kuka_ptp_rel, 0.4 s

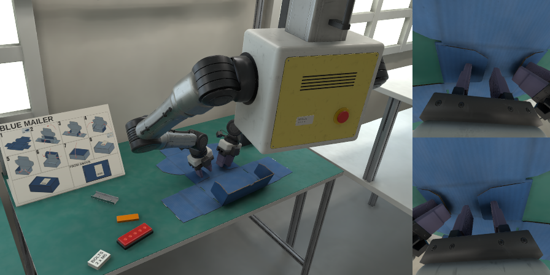R joints 48 15 -89 61 75 -54 28, 488 -34 829, -9 30 -95, 28 -91 -31, 38. L joints 41 25 -85 79 53 -50 75, 455 72 829, 9 -29 -95, 28 -91 31, 38. Torso joints 542. Base. Camera -767 589 1733, 80 -34 -49, -35 -93 7

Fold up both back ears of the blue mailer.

R: PTP_REL {A1 2.64, A2 5.66, A3 0.56, A4 7.68, A5 -0.25, A6 -3.45, A7 2.15}
L: PTP_REL {A1 1.80, A2 6.60, A3 -0.35, A4 9.72, A5 -0.20, A6 -3.59, A7 3.06}
L: GRIP(38.0)
SET_torso({t1 0.9})
